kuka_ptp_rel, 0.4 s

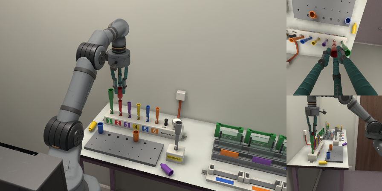R joints -27 28 39 51 -35 109 -88, 643 58 1019, 1 0 -100, -78 63 0, 25. Torso joints 701. Base. Camera -390 -394 1641, 82 27 -50, 32 -95 2

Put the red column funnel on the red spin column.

PTP_REL {A1 -1.96, A2 2.49, A3 0.29, A4 2.70, A5 2.03, A6 -4.18, A7 1.49}
GRIP(13.8)
